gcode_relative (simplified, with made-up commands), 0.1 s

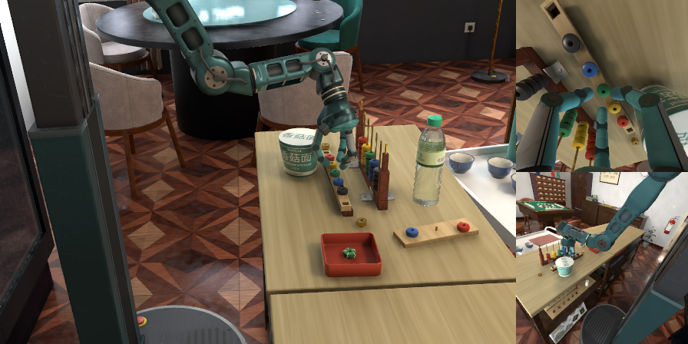R 510 9 872, 0 0 -100, -46 89 0, 31, tips 0 -24 152, 20 12 152, -20 12 152. Base. Camera 222 -1224 1492, 6 89 -46, 100 -9 -4

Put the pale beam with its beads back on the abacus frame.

G91 G1 X-0.1 Y0.0 Z-2.0 A0.0 B0.0 C0.0 S51.2
M100 (thumb) 0.0 -6.0 0.0
M100 (index) 4.0 3.0 0.0
M100 (middle) -5.0 3.0 0.0
